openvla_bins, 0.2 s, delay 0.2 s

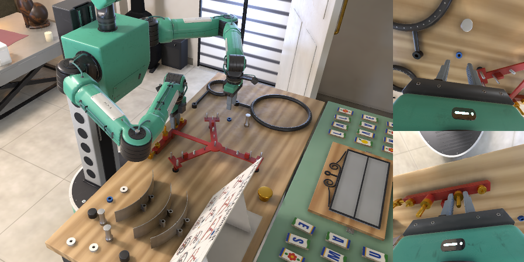R -94 -32 1573, -3 79 61, 50 -51 70, 24. L 160 -122 1641, -3 79 62, -47 53 -70, 42. Base. Camera 1006, 3 -78 -62

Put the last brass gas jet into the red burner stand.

128 130 129 128 128 128 0 128 128 128 128 128 128 97 128 128 128
